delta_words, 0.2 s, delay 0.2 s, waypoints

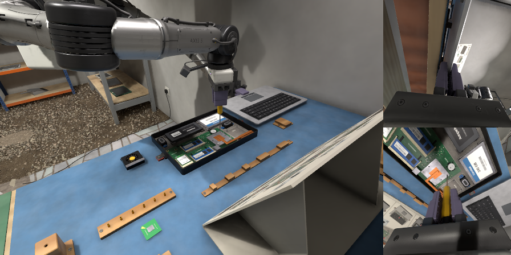R 69 271 573, 0 100 1, -11 -1 99, 16. L 219 394 877, 55 0 -83, 0 -100 0, 5. Base. Camera 406, -4 54 84, 100 7 0

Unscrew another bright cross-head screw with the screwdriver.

R up 3 tipnear 1 cw 2 close 16 L up 1 tipaway 0 close 4 B500500500
